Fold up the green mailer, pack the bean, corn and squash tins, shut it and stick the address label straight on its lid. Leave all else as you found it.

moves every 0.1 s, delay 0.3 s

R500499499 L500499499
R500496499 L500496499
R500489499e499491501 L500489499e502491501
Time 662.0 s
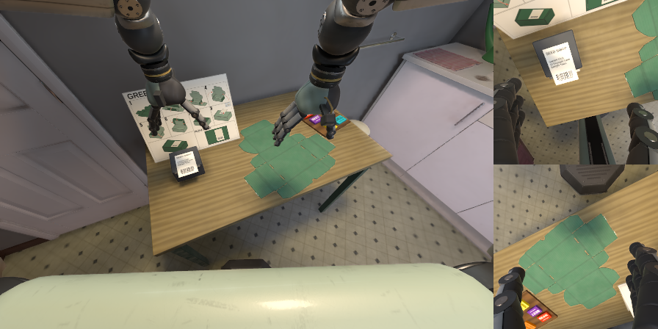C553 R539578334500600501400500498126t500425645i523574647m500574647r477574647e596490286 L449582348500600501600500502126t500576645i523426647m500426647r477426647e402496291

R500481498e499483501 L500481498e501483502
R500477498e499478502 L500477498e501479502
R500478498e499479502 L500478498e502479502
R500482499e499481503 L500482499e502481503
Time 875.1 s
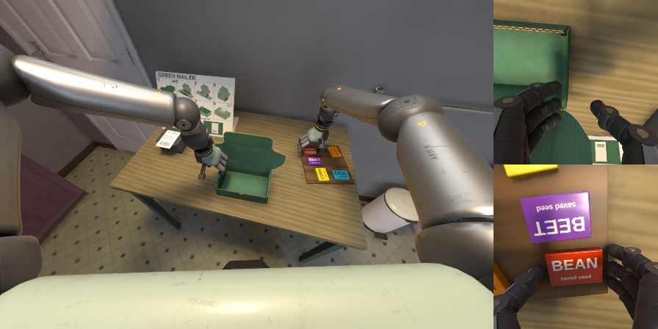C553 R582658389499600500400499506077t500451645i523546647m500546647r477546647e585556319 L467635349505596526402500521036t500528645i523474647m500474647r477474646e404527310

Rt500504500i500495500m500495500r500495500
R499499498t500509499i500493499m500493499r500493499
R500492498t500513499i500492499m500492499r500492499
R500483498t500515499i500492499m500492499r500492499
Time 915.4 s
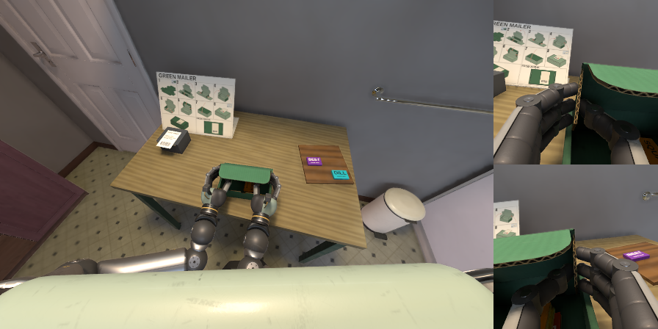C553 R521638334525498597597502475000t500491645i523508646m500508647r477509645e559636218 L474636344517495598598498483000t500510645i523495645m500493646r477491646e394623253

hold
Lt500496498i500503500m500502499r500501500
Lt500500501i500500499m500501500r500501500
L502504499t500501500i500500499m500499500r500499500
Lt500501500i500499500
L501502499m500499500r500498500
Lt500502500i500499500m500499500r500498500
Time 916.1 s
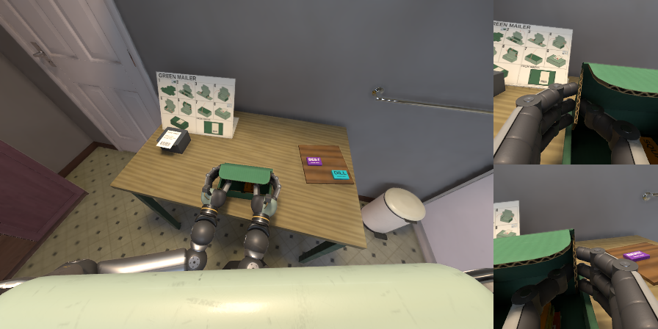C553 R521638334525497597597502475000t500491645i523508646m500508647r477509645e559636218 L474637343517495598598498482001t500511646i523494646m500492647r477490646e394623253

L500500495t500505500i500495500m500494500r500495500
L498500488t500508499i500489499m500490499r500491500e498502485
L496500481t500510499i500485499m500487499r500489500e497502478
L495498477i500489500m500491499r500492500
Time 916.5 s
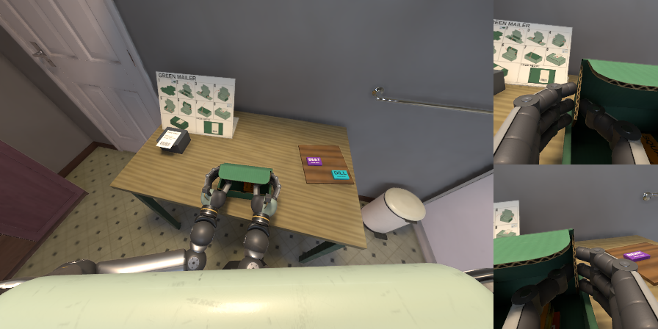C553 R521638334525497597597502475000t500491645i523507646m500508647r477509645e559636218 L474637343518496598598498482003t500512646i523492646m500490647r477489646e394623252

L494498477i500495501m500496500r500496500
L493499480501501500500t500503500r500500501e491496480
L481500486500506500500r500501500e474482476
L461500495500514500500e448456479
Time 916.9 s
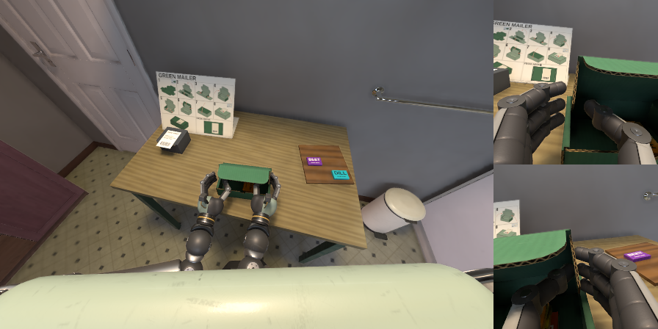C553 R520638334525498597597501475000t500491645i523506646m500507647r477510645e559636218 L471637334518496598598498482025t500521645i523478646m500479646r477478646e391622244

L452499501500521501500e436435491
Ri500496499r500497499 L466496504497525506500e445430507
L483490506494527512500
L495481508492527517500
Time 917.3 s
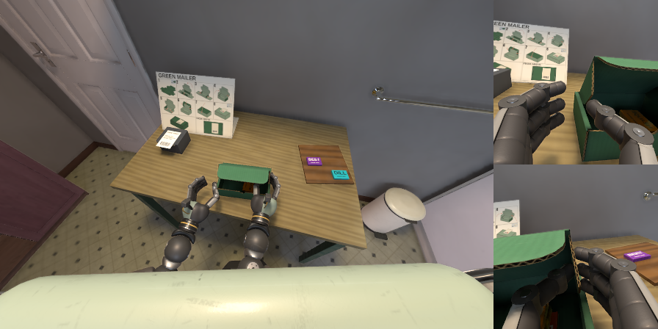C553 R520638334525498597597501475000t500491645i523506646m500507647r477510645e560636218 L458637330536496593593499464026t500523645i523479646m500479646r477479646e373606236

L499474511491527520500
L501470512491527520500
L502469513492527520500
L503473512492526519500
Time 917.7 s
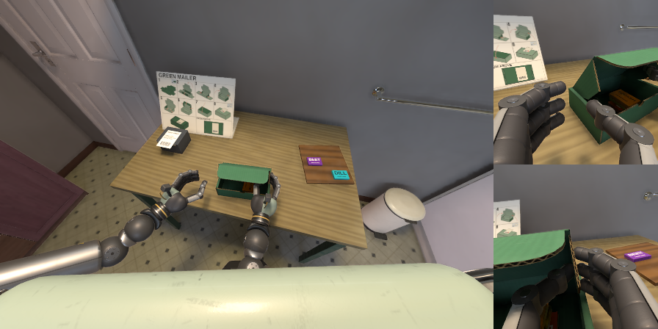C553 R520638334525498597597501475000t500491645i523506646m500507647r477509645e560636218 L454632333565514575574511434026t500523645i523479646m500479646r477479646e360583241

L505475513491525519500
L520478510491525519500
L538480506492526519500
L554482503492525518500e540517589
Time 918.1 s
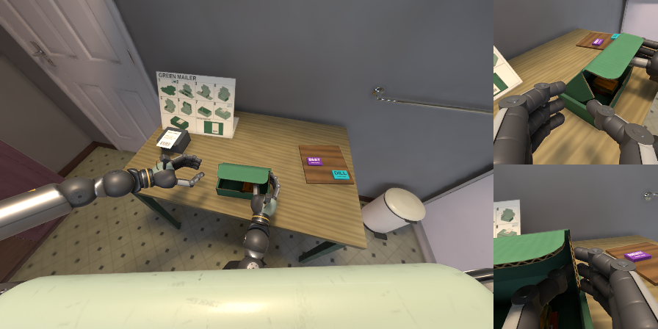C553 R520638334525498597597501475000t500490645i523506646m500507647r477509645e560636218 L455621337580542543539518410026t500523645i523479646m500479646r477479646e355566246

L563484500492524518500
L561490497494520516500e556493582
Rt500507496i500497499 L551497496496515511500e548486559
L541503496498508506500e533486536
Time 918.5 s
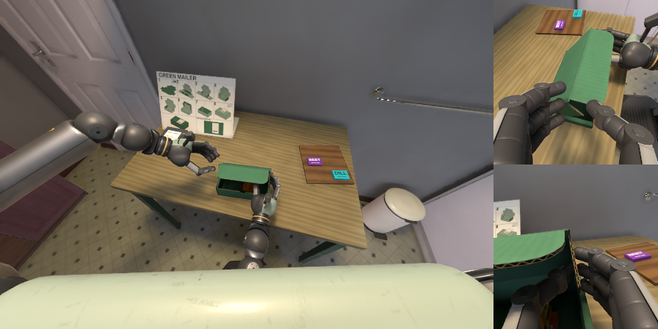C553 R521638333525498597597501475000t500490645i523506646m500507647r477509645e560636217 L475613338572569504496510401026t500523645i523479646m500479646r477479646e372573284

L534507496e524495522
L522509496
L511511496
L503511496
